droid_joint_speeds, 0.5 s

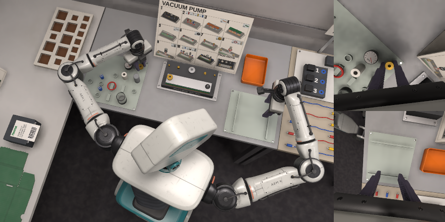R joints 103 49 -86 90 99 -104 120, 490 -277 982, 0 0 -100, 98 22 0, 56. L joints 89 63 -87 99 90 -92 -79, 463 346 871, 0 0 -100, 90 -43 0, 27. Torso joints 293. Base. Camera -69 -76 2267, 26 14 -96, 45 -89 -1

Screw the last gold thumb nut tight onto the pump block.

[0.00, 0.00, 0.00, 0.00, 0.00, 0.00, 0.00, 0.56, 0.18, -0.04, 0.00, -0.02, 0.11, -0.14, 0.16, 1.00, -0.001, 0.000, 0.000, 0.000]
